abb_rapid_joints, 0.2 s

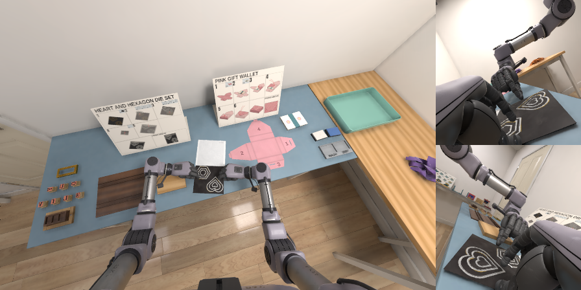R joints 0 -2 90 69 -84 -78, 377 -36 25, -5 56 -83, 24 81 54, 9, tips 15 29 124, 22 64 126, 5 44 75, -11 40 66, -27 38 60. L joints 9 8 77 79 -94 -84, 394 111 24, -14 -56 -82, -10 83 -55, 9, tips 15 -29 124, 22 -64 125, 5 -44 74, -11 -40 67, -27 -38 60. Torso joints 621. Base. Head -3 66. Camera 219 -3 831, 41 -2 -91, -5 -100 0
T_ROB_R: MoveAbsJ [-0.3,-1.8,89.7,68.5,-83.8,-77.6], vmax, fine, tool0;
T_ROB_R: g_MoveTo 9.3;
T_ROB_R: Set_thumb [14.9,29.3,124.3];
T_ROB_R: Set_index [21.9,63.6,125.5];
T_ROB_R: Set_middle [5.0,43.7,74.6];
T_ROB_R: Set_ring [-11.3,40.4,65.9];
T_ROB_R: Set_little [-27.0,37.5,59.8];
T_ROB_L: MoveAbsJ [9.1,8.2,77.4,78.9,-93.5,-84.1], vmax, fine, tool0;
T_ROB_L: g_MoveTo 9.5;
T_ROB_L: Set_thumb [14.9,-29.2,124.3];
T_ROB_L: Set_index [21.9,-63.8,125.4];
T_ROB_L: Set_middle [5.0,-43.7,74.2];
T_ROB_L: Set_ring [-11.3,-39.9,66.5];
T_ROB_L: Set_little [-27.0,-37.6,59.6];
Set_torso [620.9];
Set_base [0.0,0.0,0.0];
Set_head [-3.0,65.9];

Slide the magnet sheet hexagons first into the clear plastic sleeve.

T_ROB_R: MoveAbsJ [1.0,-1.8,88.2,68.8,-83.6,-77.9], vmax, fine, tool0;
T_ROB_R: g_MoveTo 0.0;
T_ROB_R: Set_thumb [15.9,34.9,122.8];
T_ROB_R: Set_index [21.8,63.7,125.6];
T_ROB_R: Set_middle [5.0,43.4,74.3];
T_ROB_R: Set_ring [-11.3,40.4,65.8];
T_ROB_L: MoveAbsJ [10.4,8.0,75.6,78.8,-93.5,-84.6], vmax, fine, tool0;
T_ROB_L: g_MoveTo 0.0;
T_ROB_L: Set_thumb [15.5,-36.0,123.6];
T_ROB_L: Set_index [21.9,-63.4,125.6];
T_ROB_L: Set_middle [5.0,-43.7,74.7];
T_ROB_L: Set_ring [-11.3,-40.4,66.4];
T_ROB_L: Set_little [-27.1,-37.6,60.0];
Set_base [0.0,0.1,0.0];
Set_head [-3.1,65.9];
